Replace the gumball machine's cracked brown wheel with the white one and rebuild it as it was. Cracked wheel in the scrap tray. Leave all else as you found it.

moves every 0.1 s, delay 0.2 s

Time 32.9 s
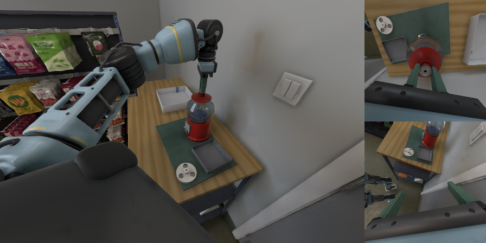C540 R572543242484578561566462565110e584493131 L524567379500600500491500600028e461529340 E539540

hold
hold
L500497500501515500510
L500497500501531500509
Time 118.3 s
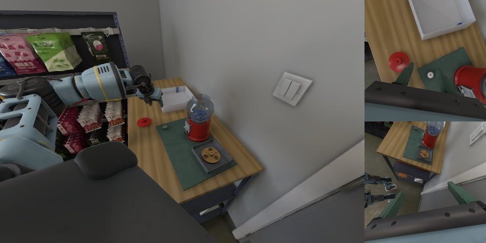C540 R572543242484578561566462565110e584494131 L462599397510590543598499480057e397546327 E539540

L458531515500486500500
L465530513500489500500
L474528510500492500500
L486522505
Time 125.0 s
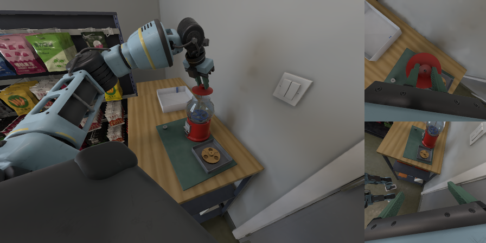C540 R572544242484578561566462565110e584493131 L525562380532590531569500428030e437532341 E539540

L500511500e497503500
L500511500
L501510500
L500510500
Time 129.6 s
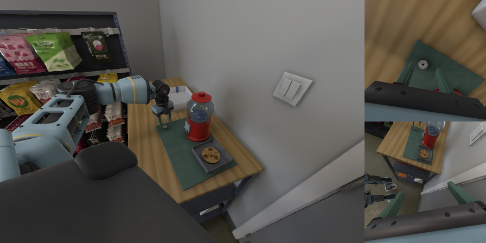C540 R572543242484578561566462565110e584494131 L474623388500600500576500565055e418552338 E539540

hold
L499504498500500500490
L498510497
L498516497
L499518497
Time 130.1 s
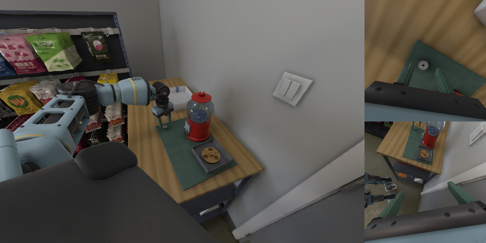C540 R572543242484578561566462565110e584494131 L474625388500600500576500565046e418552338 E539540

L500515498
L500511499
hold
L500502500
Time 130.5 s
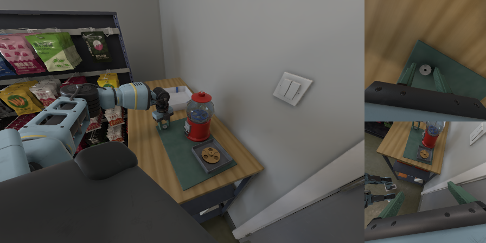C540 R572543242484578561566462565110e584494131 L474632387500600500576500565045e418554338 E539540

L500500500500500500460
L500500500500500500460
L500500500500500500466
L500500500
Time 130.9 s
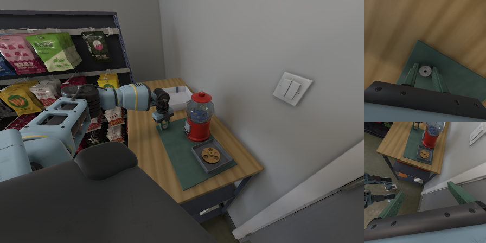C540 R572543242484578561566462565110e584494131 L474633387500600500576500565028e419555338 E539540

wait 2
L500494500
L500486500
L502474500500498500500
L505463499500495500500
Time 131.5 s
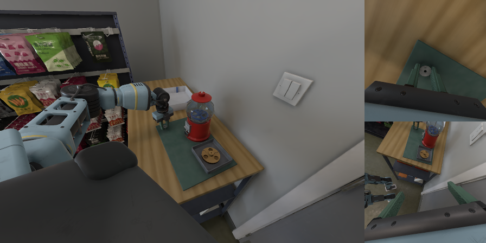C540 R572543242484578561566462565110e584494131 L474631387500600500576500565027e419555338 E539540

L512454498500490500500
L518451497500485500500e508482503
L522452496500482500500e514481505
L523453496500481500500
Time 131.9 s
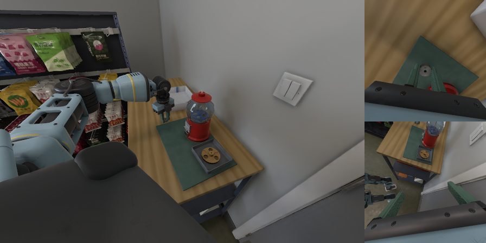C540 R572543242484578561566462565110e584494131 L478615386500600500568500573027e418550338 E539540

L523454496500481500500
L523453496500481500500
L523454496500482500500
L524453496500481500500
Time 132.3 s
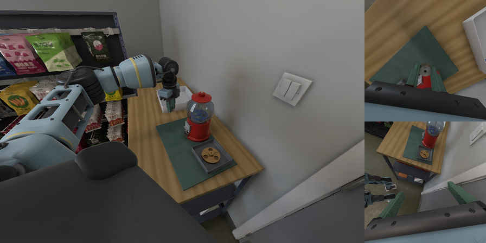C540 R572544242484578561566462565110e584493131 L488595385500600501545500589027e424543340 E539540

L524454496499481500500
L524454496500481499500
L524457495500481500500e527475498
L527460495500481500500e531476497
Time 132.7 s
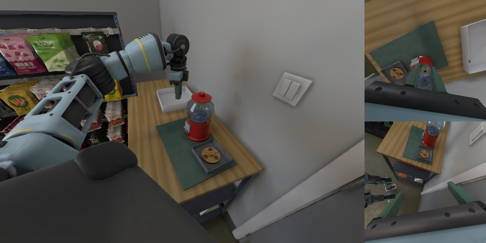C540 R572543242484578561566462565110e584493131 L498574384500600500518500598027e434535341 E539540

L533471495500482500500
L539484494500482500500
L540493494500484500500
L535500495500487500500
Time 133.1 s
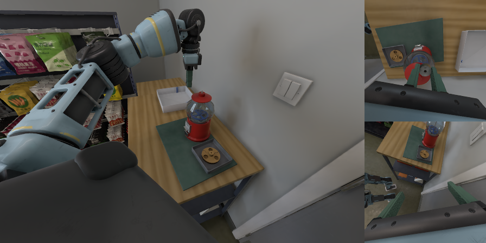C540 R572543242485578561566462565110e584493131 L511560382500600500490500600027e448526340 E539540

L523506497500491500500
L511508498500495499500
L503506500
hold
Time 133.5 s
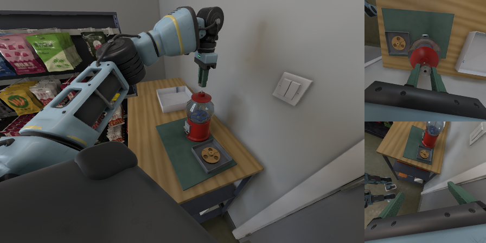C540 R572543242484578561566462565110e583493131 L524560380499600500473500596027e462524339 E539540

L500500500
hold
hold
hold
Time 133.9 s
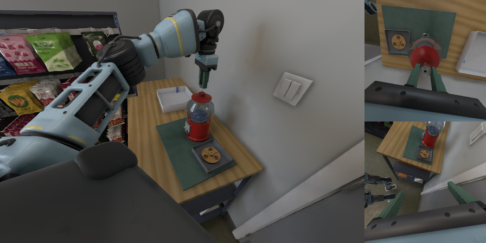C540 R572543242484578561566462565110e584494131 L524561380500600500472500596027e462525339 E539540

L500503500
L500507500
L500508500
L500507500
L500507500
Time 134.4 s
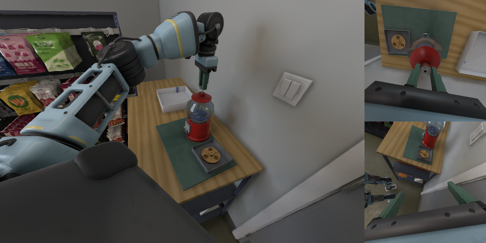C540 R572543242484578561566462565110e584494131 L524563380500600500472500596027e462526339 E539540

L500507500
L500506500
L500505500
hold
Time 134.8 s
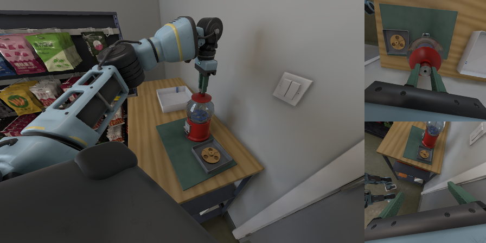C540 R572543242484578561566462565110e584494131 L524566380500600500473500596027e461527340 E539540

L500502500
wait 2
L500502500500514500500
L500502500500530500500
L500502500500544500500
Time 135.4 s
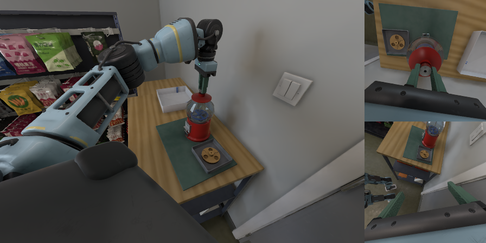C540 R572543242484578561566462565110e584494131 L524567380500600500473500596027e461528340 E539540

L500502500501552501500
L500502500501557501500
L500502500501557501500
L500502500501557501500
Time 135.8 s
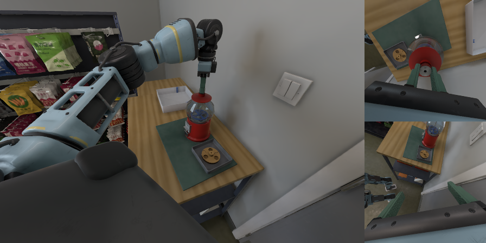C540 R572543242484578561566462565110e584493131 L524567380500600500530500595027e461529340 E539540

L500502500501557501500
L500502500501556500500
L500502500501557500500
L500502500501558500500
